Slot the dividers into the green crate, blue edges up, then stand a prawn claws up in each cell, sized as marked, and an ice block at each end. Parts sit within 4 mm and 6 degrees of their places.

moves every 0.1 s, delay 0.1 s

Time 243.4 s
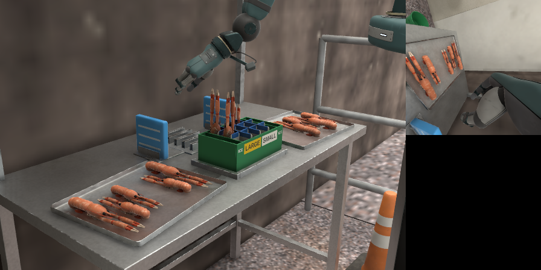C518 R482567547448575540439500421022t515522624i515572625m507544574e573452560

R458515474502495503500
R461521475501496503500
R467530477501496503500
R474539481501497502500
R483547486501497502500
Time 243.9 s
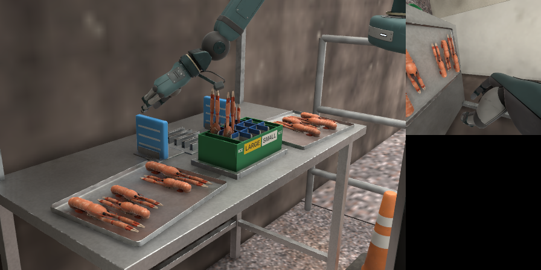C518 R462581535443572539444501417022t515522624i515572625m507544574e565476555

R491550490
R499550494
R504547497
R505537499
R505526500
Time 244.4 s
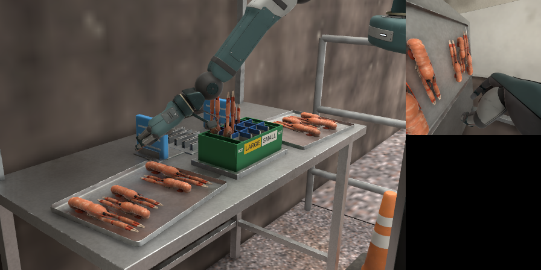C518 R461605533441571538446500416022t515522624i515572625m507544574e564501553

R503513500
R502504500
hold
hold
R500510500t500501500
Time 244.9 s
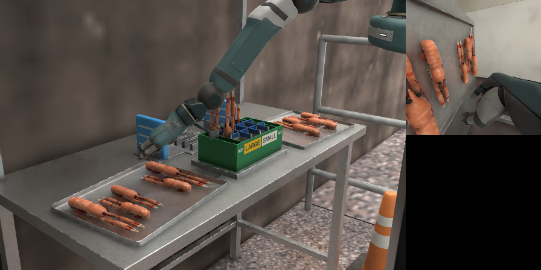C518 R462608533441571538446500416022t515522624i515572625m507544574e564504553

R501521500t501500500i500499500
R501527500t501500500
R500527500t500499500
R501523500t499500500
R501517500
